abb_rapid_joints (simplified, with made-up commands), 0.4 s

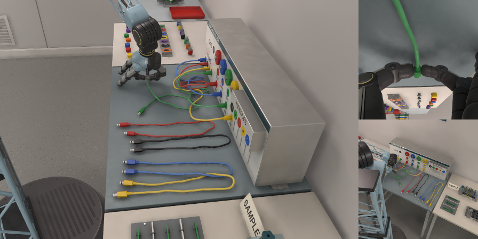R joints -43 103 -52 113 -48 -83 -57, 569 15 872, 16 38 -91, -88 48 4, 10, tips 0 -19 156, 30 112 167, 0 14 160, -30 110 168. Torso joints 857. Camera 34 -1026 1566, 44 65 -62, 84 -54 3
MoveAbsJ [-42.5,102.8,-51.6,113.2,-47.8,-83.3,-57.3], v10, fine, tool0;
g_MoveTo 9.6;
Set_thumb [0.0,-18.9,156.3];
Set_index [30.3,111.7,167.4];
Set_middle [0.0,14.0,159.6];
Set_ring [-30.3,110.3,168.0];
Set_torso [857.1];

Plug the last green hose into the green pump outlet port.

MoveAbsJ [-43.0,101.5,-53.2,115.2,-49.4,-84.3,-56.5], v60, fine, tool0;
g_MoveTo 0.0;
Set_thumb [0.0,-8.9,152.0];
Set_index [30.3,99.4,174.7];
Set_middle [0.0,-3.2,150.0];
Set_ring [-30.3,97.6,174.8];
